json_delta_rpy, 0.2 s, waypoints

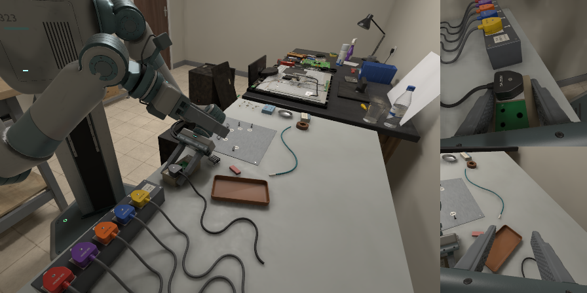R 570 313 266, 15 79 -60, 99 -10 12, 63. L 433 242 20, 35 -77 -53, -91 -42 0, 60. Camera 963 67 526, -69 46 -57, 51 85 6

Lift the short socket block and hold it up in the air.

{"right": {"position": {"x": -1.8, "y": 3.9, "z": -2.4}, "rotation": {"roll": 0.4, "pitch": 0.3, "yaw": -0.5}}, "left": {"position": {"x": 2.0, "y": 3.9, "z": 9.4}, "rotation": {"roll": 0.4, "pitch": -0.2, "yaw": 2.5}, "grip": 0.39}}
